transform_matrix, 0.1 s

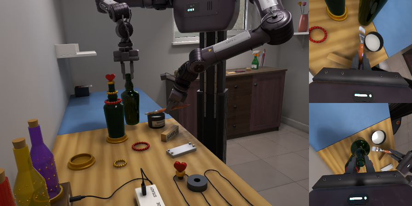R 330 -287 267, 0 0 -100, -43 90 0, 26. L 297 -106 110, -5 -52 -85, -95 -24 20, 10. Base. Camera 1203 327 429, -84 -47 -27, -47 88 -6
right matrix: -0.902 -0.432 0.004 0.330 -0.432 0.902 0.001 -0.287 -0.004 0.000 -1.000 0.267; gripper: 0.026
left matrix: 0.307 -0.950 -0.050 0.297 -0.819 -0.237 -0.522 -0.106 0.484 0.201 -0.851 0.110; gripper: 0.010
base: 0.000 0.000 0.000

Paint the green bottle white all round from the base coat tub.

right matrix: -0.642 -0.767 0.002 0.330 -0.767 0.642 0.004 -0.289 -0.004 0.001 -1.000 0.268; gripper: 0.000
left matrix: 0.241 -0.962 -0.128 0.269 -0.899 -0.172 -0.402 -0.110 0.365 0.212 -0.907 0.120; gripper: 0.000
